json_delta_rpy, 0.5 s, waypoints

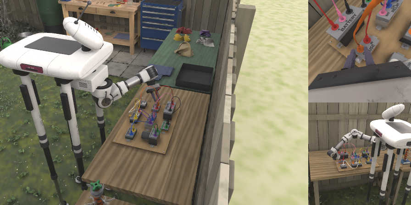R 463 466 884, 54 -52 -66, -70 -72 0, 26. Base. Camera 868 -1113 1984, -21 79 -57, 96 29 4

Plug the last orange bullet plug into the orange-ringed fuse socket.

{"arm": {"position": {"x": -9.1, "y": 8.3, "z": 34.8}, "rotation": {"roll": 13.1, "pitch": 13.0, "yaw": 1.6}}, "base": {"forward": 0.1, "left": -0.1, "turn_left": 0.0}}
